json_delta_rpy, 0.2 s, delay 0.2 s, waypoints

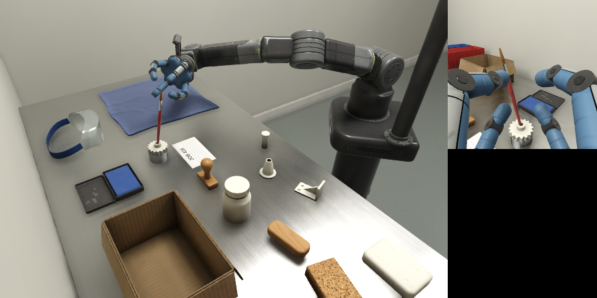R 646 393 180, 5 100 8, 71 2 -70, 45, tips 0 -30 147, 30 0 147, 0 31 146, -30 0 146. Camera 314 1161 596, 17 -77 -61, -98 -21 -1

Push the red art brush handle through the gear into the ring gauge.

{"arm": {"position": {"x": 0.2, "y": -1.8, "z": 1.0}, "rotation": {"roll": 0.0, "pitch": 0.1, "yaw": 0.1}, "thumb": {"thumb_x": 0.0, "thumb_y": -0.6, "thumb_z": -0.1}, "index": {"index_x": 0.1, "index_y": 0.0, "index_z": 0.0}, "middle": {"middle_x": 0.0, "middle_y": 0.1, "middle_z": -0.1}, "ring": {"ring_x": -0.1, "ring_y": 0.0, "ring_z": -0.1}}}
